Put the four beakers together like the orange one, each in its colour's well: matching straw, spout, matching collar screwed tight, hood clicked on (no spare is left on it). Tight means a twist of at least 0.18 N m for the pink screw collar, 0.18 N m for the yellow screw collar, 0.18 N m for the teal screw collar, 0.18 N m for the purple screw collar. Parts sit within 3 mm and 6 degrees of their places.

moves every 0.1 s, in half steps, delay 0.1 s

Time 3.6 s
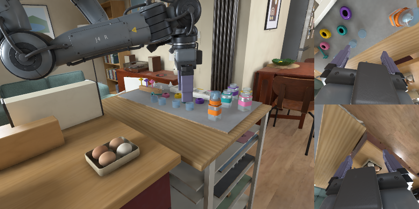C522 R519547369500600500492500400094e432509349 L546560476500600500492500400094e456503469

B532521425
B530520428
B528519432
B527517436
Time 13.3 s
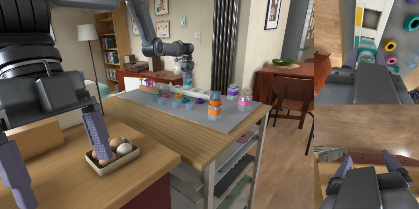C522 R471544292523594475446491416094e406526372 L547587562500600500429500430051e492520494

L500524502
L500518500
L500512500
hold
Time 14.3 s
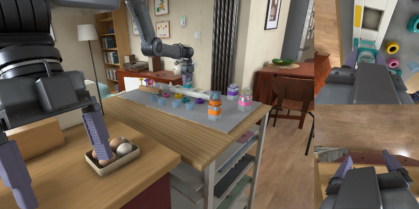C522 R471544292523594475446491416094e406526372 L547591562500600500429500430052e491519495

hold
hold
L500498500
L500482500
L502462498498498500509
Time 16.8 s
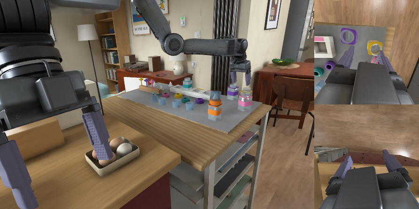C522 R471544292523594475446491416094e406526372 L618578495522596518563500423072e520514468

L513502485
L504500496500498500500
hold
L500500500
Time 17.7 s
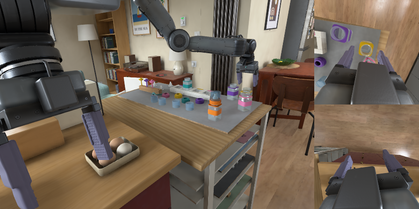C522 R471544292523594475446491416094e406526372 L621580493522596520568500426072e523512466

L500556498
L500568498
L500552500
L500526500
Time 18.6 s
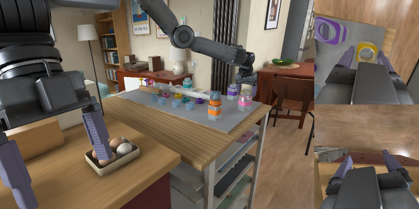C522 R471544292523594475446491416094e406526372 L621593492522596520568500426072e527509466

hold
hold
hold
L500496500
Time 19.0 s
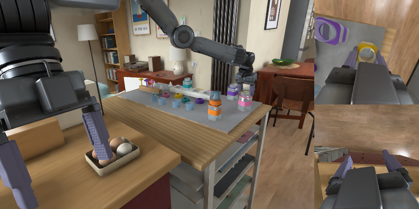C522 R471544292523594475446491416094e406526372 L621593492522596520568500426051e527509466

L500482500
L500462500
L500434502
L500408502
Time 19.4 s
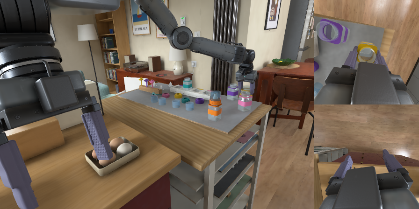C522 R471544292523594475446491416094e406526372 L621587492522596520568500426051e524512466

L498398504
L491402509
L467428531500498500500
L443458553
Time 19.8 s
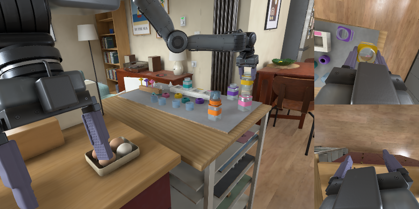C522 R471544292523594475446491416094e406526372 L619566494522595520568500426051e518515472

L427492568
L425512571
L425520571500498502500
L425520573
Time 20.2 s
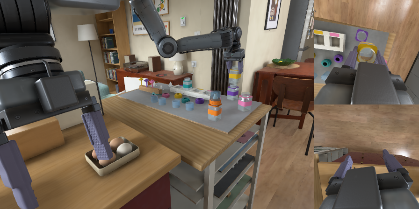C522 R470544292523594475446491416094e406526372 L603565509522596520568499427051e505521477

L425520573
L425520571502498500500
L425520569
L425520571500498500500
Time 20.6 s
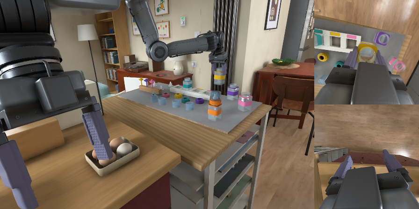C522 R471544292523594475446491416094e406526372 L589568523521596520569500428051e497523476

L425520571
L423520569
L427524568502498500500
L436532562
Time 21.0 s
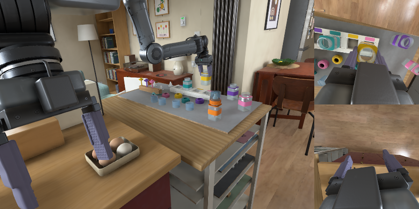C522 R470544292523594475446491416094e406526372 L570574541521596520570499428051e490526471

L458538538
L483534514
L496520504
L500506502
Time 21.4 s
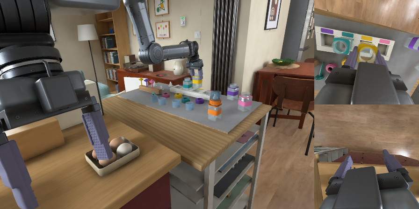C522 R471544292523594475446491416094e406526372 L562581548521596521570500429051e491526469

hold
hold
hold
hold
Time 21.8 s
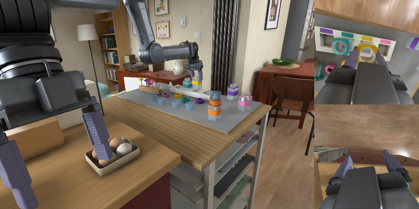C522 R471544292523594475446491416094e406526372 L562581548521595521570500429051e491526469

L500500500
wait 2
L500510500
L500520498
L500526498
L502526500
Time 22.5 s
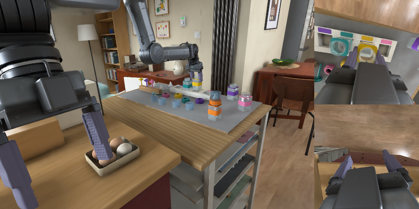C522 R471544292523594475446491416094e406526372 L562585548521596521570500429051e492525469

L502526500
L500522500
L500518500
L500512500
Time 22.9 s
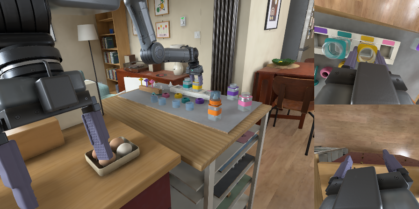C522 R470544292523594475446491416094e406526372 L562590548521596521570500429051e493525468

hold
L500504500
hold
hold
L500504500500500500512
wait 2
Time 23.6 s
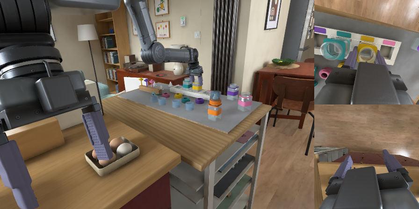C522 R471544292523594475446491416094e406526372 L562591548521596520570500429051e493525468

hold
hold
hold
L500490500
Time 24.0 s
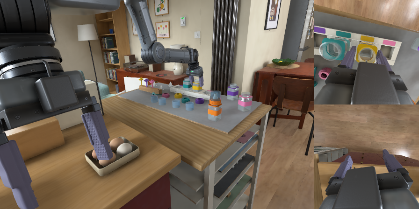C522 R471544292523594475446491416094e406526372 L562591548521596521570500429063e493525468

L500472500
L500444498
L502416496498504502500
L514414477495510506509
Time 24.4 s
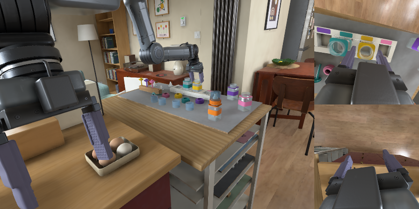C522 R470544292523594475446491416094e406526372 L562579547521596520569500428063e491526470

L535436447493516509500
L551470422491518509500
L558496411491516507500
L561510409493516507500
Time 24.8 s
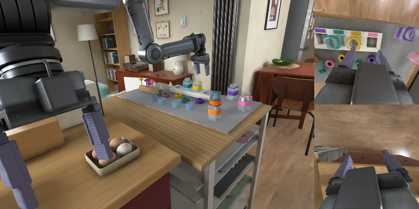C522 R471544292523594475446491416094e406526372 L572571532517598513560500420070e490525473

L561514409493516507500
L563514409493514507500
L561514409495514508500
L561512409495516508500
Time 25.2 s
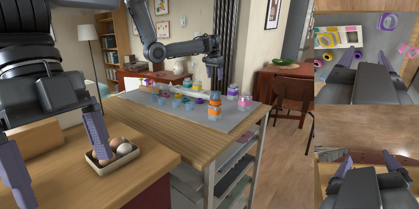C522 R471544292523594475446491416094e406526372 L586574512512599507551500414072e497524473

L561512409495516508500
L561512409495514508500
L559514409495514508500
L560512411495514508500
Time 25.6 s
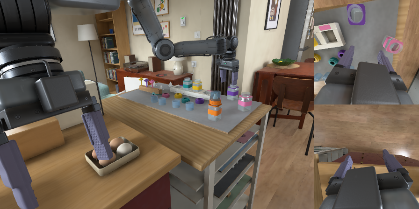C522 R470544292523594475446491416094e406526372 L599577492506600503540500409072e509520470

L560512411495514508500
L551510424495512508500
L535508445497510506500
L519504470
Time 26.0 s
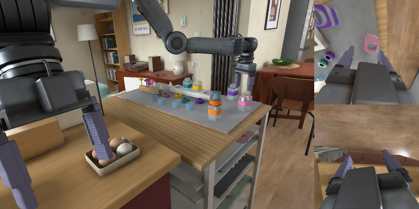C522 R471544292523594475446491416094e406526372 L610579475500600500532500405072e521513465

L507502489
L500500498
hold
hold
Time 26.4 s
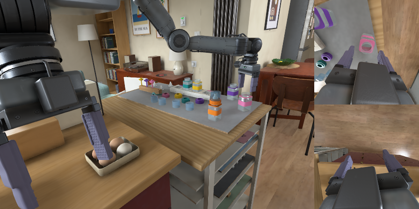C522 R471544292523594475446491416094e406526372 L611579474500600500531500405072e522513464

hold
L500516500500502500500
L500534500
L500556500
L500566500
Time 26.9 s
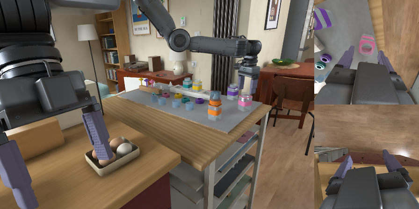C522 R471544292523594475446491416094e406526372 L611585474500600500531500405072e524512463

L500550500
L500526500
hold
hold
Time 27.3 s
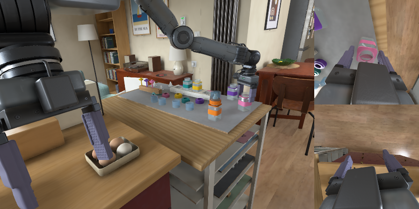C522 R471544292523594475446491416094e406526372 L611594474500600500531500405072e526510463

L502500500500500500474
hold
hold
hold
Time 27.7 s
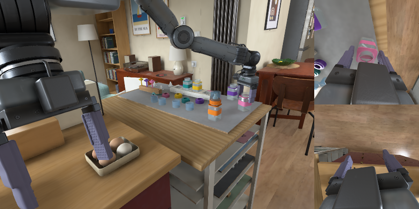C522 R471544292523594475446491416094e406526372 L611594474500600500531500405060e527510463

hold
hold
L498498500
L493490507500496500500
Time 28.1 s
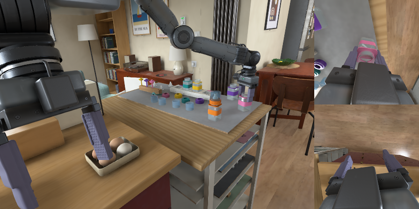C522 R471544292523594475446491416094e406526372 L611594474500600500531500405051e526510463

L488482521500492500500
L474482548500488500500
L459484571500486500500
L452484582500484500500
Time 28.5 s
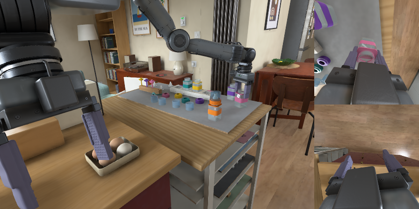C522 R471544292523594475446491416094e406526372 L605590483500600500539500408052e519515466

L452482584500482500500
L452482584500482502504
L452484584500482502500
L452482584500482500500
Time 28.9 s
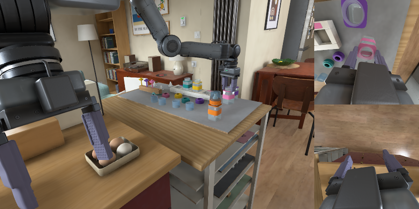C522 R471544292523594475446491416094e406526372 L595586502500600500551500414051e511519472

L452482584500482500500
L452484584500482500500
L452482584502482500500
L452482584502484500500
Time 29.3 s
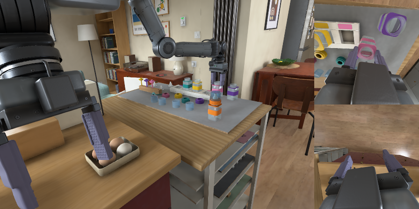C522 R471544292523594475446491416094e406526372 L584582520501600499562499422050e506520477

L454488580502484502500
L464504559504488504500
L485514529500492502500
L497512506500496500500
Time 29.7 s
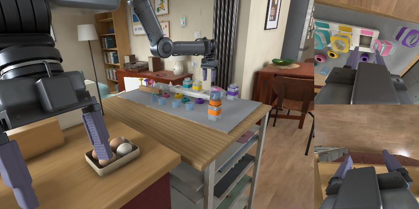C522 R471544292523594475446491416094e406526372 L577582533500600499570500428046e504520481

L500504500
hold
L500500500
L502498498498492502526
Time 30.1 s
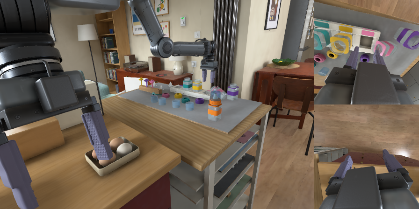C522 R471544292523594475446491416094e406526372 L577583533500600500570500429046e504520481

L503498492491476507500
L507498485485456511500
L512498479477438514500
L515498473471428513500
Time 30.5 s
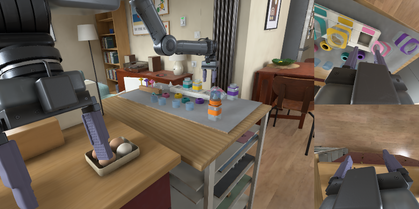C522 R470544292523594475446491416094e406526372 L578582530495599487589499454064e512516483

L517496473469426511500
L517496471469424507500
L521494472468424501500
L522496474468426495500
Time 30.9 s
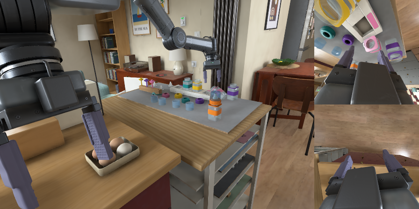C522 R471544292523594475446491416094e406526372 L582581524505593462599500511072e522510483

L526494478469426491500
L524496480471430489500
L520496484479442488500
L513498489487460491500
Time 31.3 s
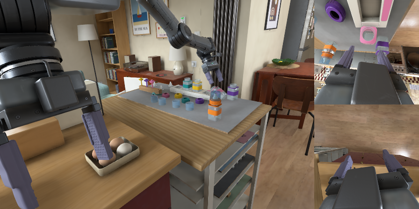C522 R471544292523594475446491416094e406526372 L587580520535582454580500560072e527508475

L507500495494482495500
hold
L500498502500500500500
hold
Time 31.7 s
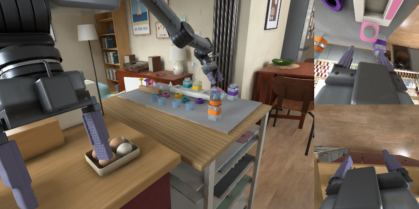C522 R471544292523594475446491416094e406526372 L588580519540579454575500566072e529507473

hold
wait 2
L500516500500502500500
L498532500500504500500
L498544500
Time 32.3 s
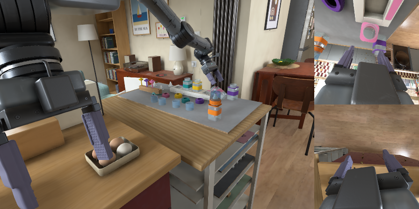C522 R471544292523594475446491416094e406526372 L588583519540579454576500565072e529506475

L498554500
L500556500
L500552500
L500538502
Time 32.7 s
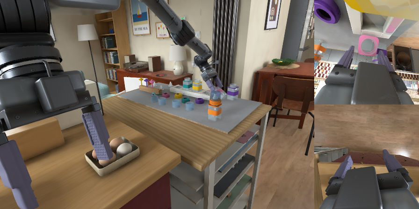C522 R471544292523594475446491416094e406526372 L588594519539579453576500565072e530505481

L500522500502500500474
hold
L500502498
hold
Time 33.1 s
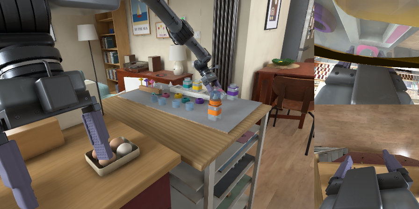C522 R471544292523594475446491416094e406526372 L588598519539580454576500565072e529504483

hold
hold
L500498500
L500486500
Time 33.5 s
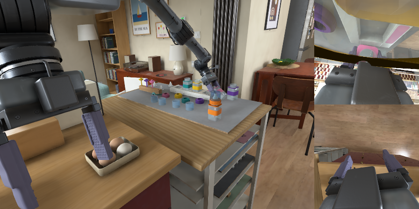C522 R471544292523594475446491416094e406526372 L588598519539580454576500565055e529504483

L500470502502500502500
L498452504507500507500
L495440508515498515500
L489448515531496529500
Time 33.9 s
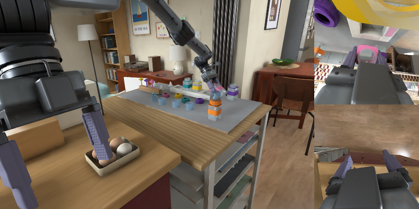C522 R471544292523594475446491416094e406526372 L587590520536583458576500565055e529506475

L480464524546496542500
L473478534552496547500
L466486543552496549500
L464494547552496549500e487500551
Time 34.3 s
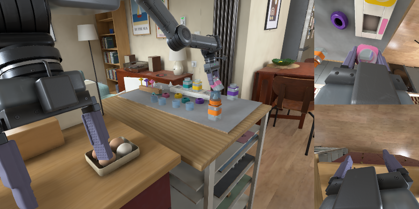C522 R470544292523594475446491416094e406526372 L583583526508599491574500568055e523511475

L466502543550496549500e497490550
L475510528541496540500e511484535
L487512515528498525500e517484514
L495508506513500511500e512490503
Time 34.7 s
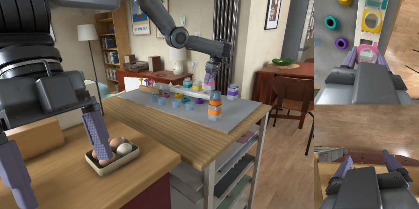C522 R470544292523594475446491416094e406526372 L577583533478595522571501570055e524509483

Le504496500
L502498500500500500500
hold
hold
